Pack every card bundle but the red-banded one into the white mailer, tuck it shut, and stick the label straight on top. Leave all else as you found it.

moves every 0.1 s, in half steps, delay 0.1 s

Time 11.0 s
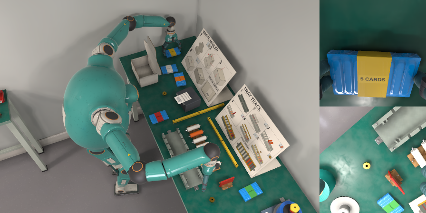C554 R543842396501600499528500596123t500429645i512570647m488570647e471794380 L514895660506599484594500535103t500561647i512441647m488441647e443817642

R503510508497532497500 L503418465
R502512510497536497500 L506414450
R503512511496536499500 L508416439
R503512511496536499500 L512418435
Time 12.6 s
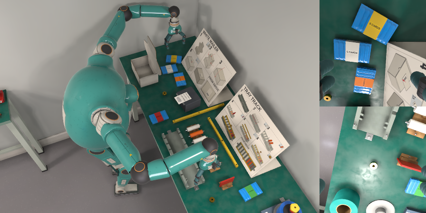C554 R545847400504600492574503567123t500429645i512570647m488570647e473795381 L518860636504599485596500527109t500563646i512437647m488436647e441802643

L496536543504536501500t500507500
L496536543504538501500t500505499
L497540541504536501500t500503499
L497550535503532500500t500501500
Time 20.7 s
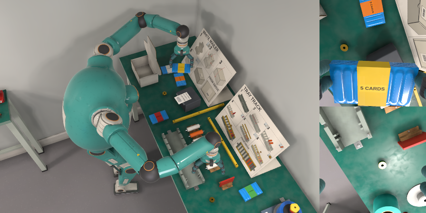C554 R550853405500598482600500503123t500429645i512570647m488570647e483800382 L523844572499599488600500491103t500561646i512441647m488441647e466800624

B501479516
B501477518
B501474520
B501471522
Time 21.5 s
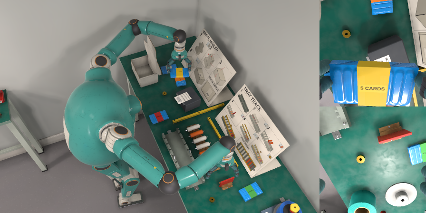C554 R569853399503598482599500516123t500429645i512570647m488570647e504800369 L519843561501599488600500504103t500561646i512441647m488441647e456800606

B502463529
L500500500 B502462529
B502462529
B502462529
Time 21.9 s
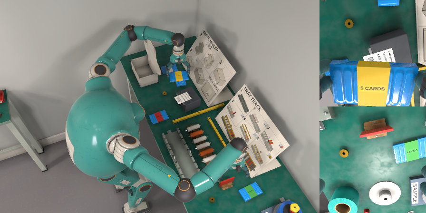C554 R580853397504598483597500524123t500429645i512570647m488570647e520800361 L518843555502599488599500512103t500561646i512441647m488441647e451800593

B502462529
B502463528
B502465526
B502467525
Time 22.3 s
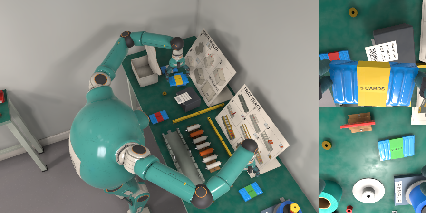C554 R592853396505598483595500532123t500429645i512570647m488570647e535800355 L517843548503599488598500521103t500561646i512441647m488441647e447800580

B502469524
B501472522
B501474519
B501478517
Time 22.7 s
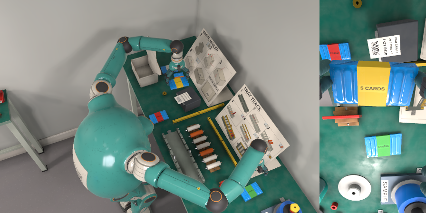C554 R603853396507598484592500539123t500429645i512570647m488570647e548800351 L516843542504599488596500528103t500561646i512441647m488441647e444800570

B501481515
B500485512
B500488509
B500492506
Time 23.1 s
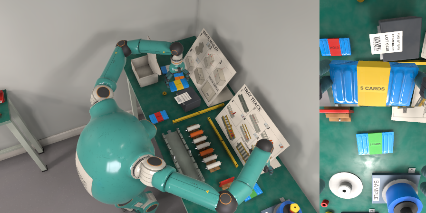C554 R607853397507598484591500542123t500429645i512570647m488570647e555800350 L516844540504599488595500531103t500561646i512441647m488441647e443800564

B500496503
Li500511501m500515502
hold
hold
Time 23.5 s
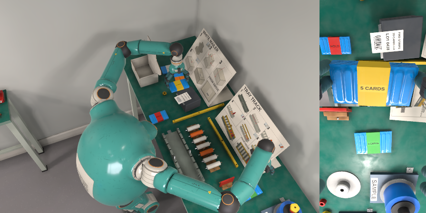C554 R608853397507598484591500542123t500429645i512570647m488570647e556800349 L516844539504599488595500531103t500561646i512441647m488441647e443800563

hold
hold
L489500506500492500500
L474502514500484500500
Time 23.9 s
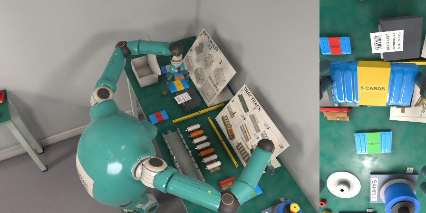C554 R608853397507598484591500542123t500429645i512570647m488570647e556800349 L514844540504599489594500535103t500561646i512441647m488442647e442800564

L458504521499476499500
L450506527499468499500
L444504530500464500500
L442506530500464500500
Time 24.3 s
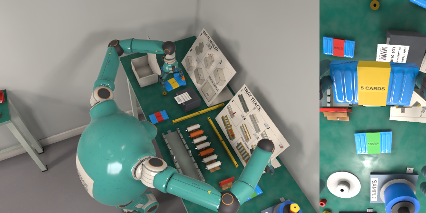C554 R608853397507598484591500542123t500429645i512570647m488570647e556800349 L505845545507599490585499553103t500561646i512441647m488442647e429799566

L440506532499466499500
L440506534499464499500
L440508534500464500500
L440510534500466500500
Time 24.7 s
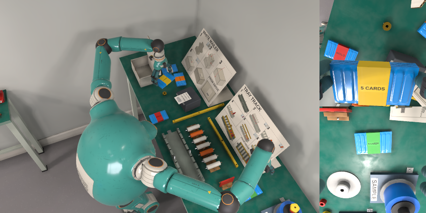C554 R608853397507598484591500542123t500429645i512570647m488570647e556800349 L492846552510599492567499574103t500561646i512441647m488442647e413796566

L439510536500466500500
L438510537499464499500
L438512540499464499500
L439514542500466500500
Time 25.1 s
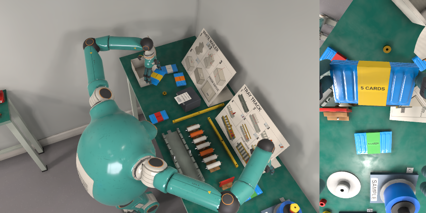C554 R608853397507598484591500542123t500429645i512570647m488570647e556800349 L477849562513599495542499591103t500561646i512441647m488442647e397791562

L439518544500464500500
L439520547500464500500
L439522550500464500500
L441522551500466500500
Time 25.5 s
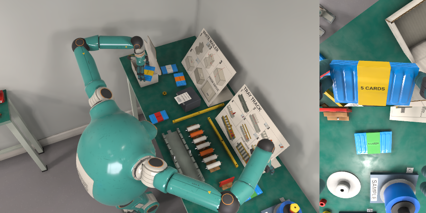C554 R608853397507598484591500542123t500429645i512570647m488570647e556800349 L466853571514599498519499598103t500561646i512441647m488442647e385786556

L441526554499466499500
L440528556499464499500
L437530556500464500500
L435530557501464499500
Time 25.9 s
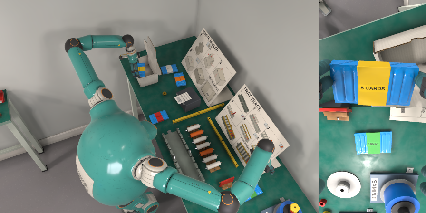C554 R608853397507598484591500542123t500429645i512570647m488570647e556800349 L453859583515599501493500600103t500561646i512441647m488442647e379782551

L432528557501464499500
L431526553500466500500
L441522543500474500500
L457514531500482500500e490502493
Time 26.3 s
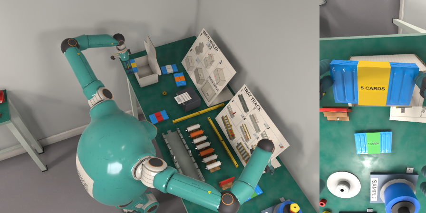C554 R608853397507598484591500542123t500429645i512570647m488570647e556800349 L438865595515599505467500594103t500561646i512441647m488442647e377779548

L478506515500490500500
hold
L499500501
hold
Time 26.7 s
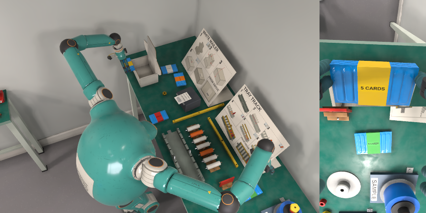C554 R608853397507598484591500542123t500429645i512570647m488570647e556800349 L436866597515599505464500593103t500561646i512441647m488442647e376780548

R500504500 L503500500
R500518500 L517504505
R500538500 L536510512500498500500
R500564500 L557518521
R500584500 L570524527501496501500
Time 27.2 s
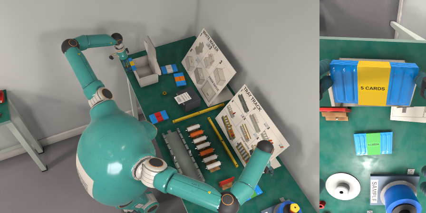C554 R608859397507598484591500542123t500429645i512570647m488570647e556803349 L441867598514599505464500593103t500561646i512441647m488442647e380784553

R500592500 L576528530
R497594500 L573532527501496499500
R499594499 L554546521
R499588499 L532560513
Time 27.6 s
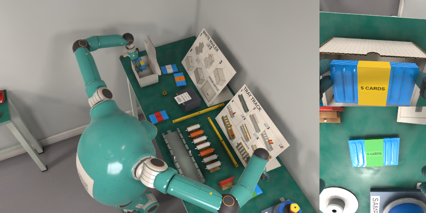C554 R607881397507598484591500542123t500429645i512570647m488570647e557811350 L458876605514599506461500592103t500561646i512441647m488442647e391795561

R499570499e502524507 L516572507
R499548499 L507574504
R501522501 L504566501
L501558499
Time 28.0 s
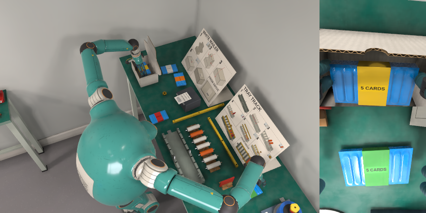C554 R607892396507598484591500542123t500429645i512570647m488570647e557815351 L460890606514599506461500592103t500561646i512441647m488442647e396803564

R500500500 L501542501
L500532500
L499518499
Lt500488502i500507501m500510501
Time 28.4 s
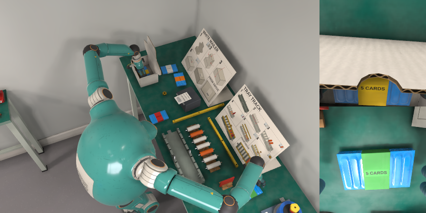C554 R607893396507598484590500543123t500429645i512570647m488570647e557815351 L460898606514599506461500592103t500561646i512441647m488442647e398806564

Lt500496501i500503501m500503501
Lt500501500i500499500m500499500
Lt500502500i500498500m500498500
Lt500503500i500497500m500497500
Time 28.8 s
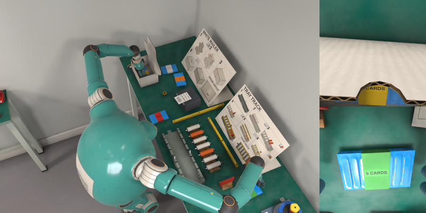C554 R607893396507598484590500543123t500429645i512570647m488570647e557815351 L460898606514599506461500592106t500563646i512440647m488440647e398806564

Lt500504500i500496500m500496500
Lt500504500i500494500m500495500
hold
Lm500497500
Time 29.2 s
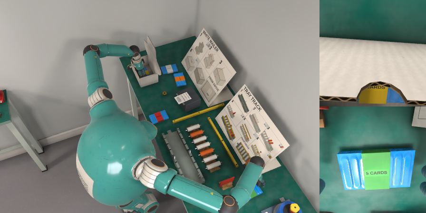C554 R607893396507598484590500543123t500429645i512570647m488570647e557815351 L460898606514599506461500592117t500568646i512433647m488434647e398806564

hold
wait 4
L500498500
L500478500
L500454500
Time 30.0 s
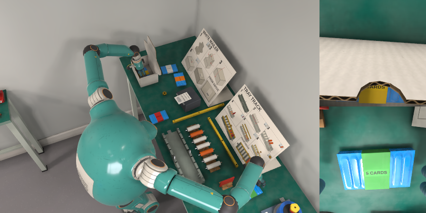C554 R607893396507598484590500543123t500429645i512570647m488570647e557815351 L460897606514599506461500592118t500568646i512433647m488433647e397805564

L497432500
L496418499t500495500i500504500m500503500
L494410495t500488500i500512500m500510500
L494406486i500512500m500510500
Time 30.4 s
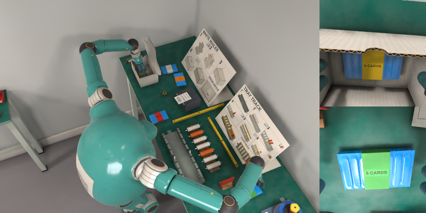C554 R607893396507598484590500543123t500429645i512570647m488570647e557815351 L459877605515599506461500592103t500560646i512440647m488439647e393797562

L511430456t500492499i500511500m500510499
L532458425t500495499i500512500m500510499
L544480409t500496500i500512500m500511500
L548490405t500494500i500512500m500512500
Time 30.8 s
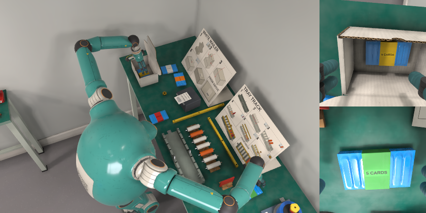C554 R607893396507598484591500543123t500429645i512570647m488570647e557815351 L466869589514599506461499592083t500554645i512455647m488452647e390792560

L549496406500500500500t500493500i500512500m500512500
L551494405t500492500i500512500m500512500
L548494402t500491500i500512500m500512500e529504513
L545492402t500491500i500512500m500512500
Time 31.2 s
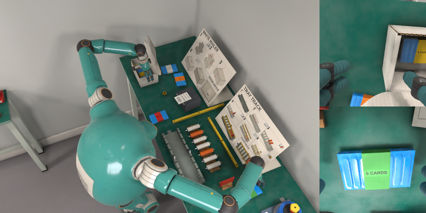C554 R607893396507598484590500543123t500429645i512570647m488570647e557815351 L475868570514599507461499592062t500545646i512467647m488464647e394793562

L542492402t500491500i500510500m500512500
L539494405499500499500t500488500i500505500m500505500
L532496423t500488500i500504500m500505500
L524496445t500488500i500502500m500503500
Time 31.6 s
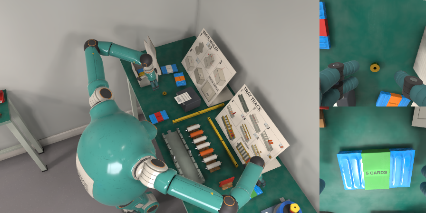C554 R607893396507598484590500543123t500429645i512570647m488570647e557815351 L483866549514599507461499592038t500530646i512476647m488475647e403797565

L512498470t500498499i500504499m500505499
L504500490t500497500i500501500m500502500
Lt500496499i500503499m500503499
Lt500490498i500506499m500506499
